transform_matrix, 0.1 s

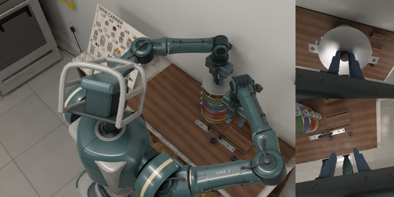R 444 -193 279, 0 -1 -100, 0 -100 1, 42. L 573 0 245, 2 -1 -100, 0 -100 1, 21. Base. Camera -217 -587 1378, 36 51 -78, 74 -67 -10
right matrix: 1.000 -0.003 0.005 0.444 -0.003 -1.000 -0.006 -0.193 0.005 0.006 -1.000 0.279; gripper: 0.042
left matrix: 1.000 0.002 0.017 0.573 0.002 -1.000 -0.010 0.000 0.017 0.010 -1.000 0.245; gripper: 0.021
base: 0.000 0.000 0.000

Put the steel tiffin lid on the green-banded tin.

left matrix: 1.000 -0.006 0.017 0.573 -0.006 -1.000 -0.010 -0.001 0.017 0.010 -1.000 0.239; gripper: 0.000
